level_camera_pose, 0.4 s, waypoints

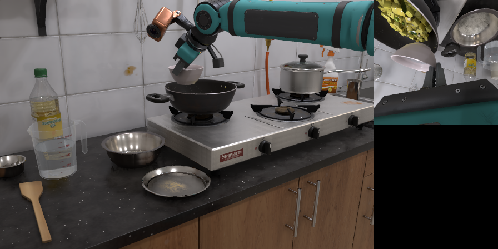R -28 173 1073, -44 69 57, -46 37 -81, 4. Camera 1300, 0 31 95, 100 0 0
R493543518456569557454537419004

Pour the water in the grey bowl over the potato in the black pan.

R493543519456569557454538420000
